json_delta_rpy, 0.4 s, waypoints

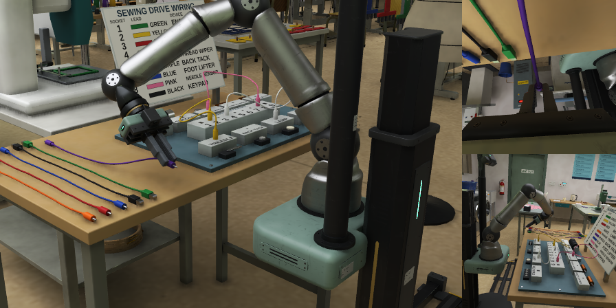R 270 326 83, -79 4 -62, -5 -100 1, 13. Base. Camera -645 1133 539, 63 -70 -34, -74 -67 1

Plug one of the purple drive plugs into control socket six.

{"arm": {"position": {"x": -54.9, "y": -22.5, "z": 136.2}, "rotation": {"roll": -0.7, "pitch": -7.5, "yaw": -9.0}, "grip": 0.00}, "base": {"forward": 0.0, "left": 0.2, "turn_left": 0.0}}
